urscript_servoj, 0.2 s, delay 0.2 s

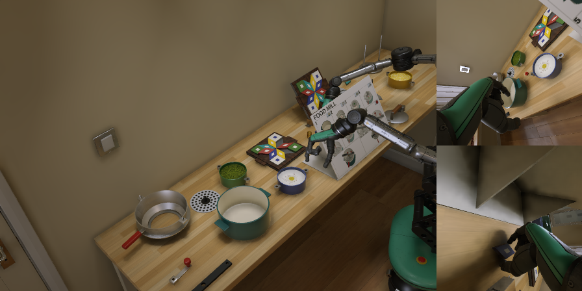R joints 81 31 -87 65 120 -54 -107, 611 -59 17, 42 20 -88, -42 91 0, 24, tips 15 20 124, 15 74 125, 6 43 74, -10 40 66, -22 39 60. L joints 96 83 -73 104 66 -69 -1, 538 468 247, 12 44 -89, -97 25 0, 36, tips 15 -12 124, 15 -81 126, 6 -44 74, -10 -40 66, -21 -39 60. Torso joints 238. Base. Camera 314 1642 1245, 37 -71 -60, -92 -37 -12
servoj([1.4172, 0.5379, -1.5123, 1.1323, 2.0997, -0.9389, -1.8686]) # right
rq_move(192) # right
set_thumb([0.015, 0.020, 0.124]) # right
set_index([0.015, 0.074, 0.125]) # right
set_middle([0.006, 0.043, 0.074]) # right
set_ring([-0.010, 0.040, 0.066]) # right
set_little([-0.022, 0.039, 0.060]) # right
servoj([1.6687, 1.4519, -1.2716, 1.8107, 1.1569, -1.2017, -0.0227]) # left
rq_move(160) # left
set_thumb([0.015, -0.012, 0.124]) # left
set_index([0.015, -0.081, 0.126]) # left
set_middle([0.006, -0.044, 0.074]) # left
set_ring([-0.010, -0.040, 0.066]) # left
set_little([-0.021, -0.039, 0.060]) # left
set_torso([0.238])
set_base([0.000, 0.000, 0.0000])

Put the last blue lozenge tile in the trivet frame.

servoj([1.4249, 0.5360, -1.5288, 1.1286, 2.1152, -0.9321, -1.8760]) # right
rq_move(207) # right
set_thumb([0.015, 0.024, 0.124]) # right
set_index([0.015, 0.069, 0.125]) # right
set_ring([-0.010, 0.040, 0.067]) # right
servoj([1.6674, 1.4518, -1.2727, 1.8105, 1.1561, -1.2003, -0.0219]) # left
set_thumb([0.015, -0.011, 0.124]) # left
set_little([-0.021, -0.039, 0.059]) # left
set_base([0.000, 0.000, 0.0005])
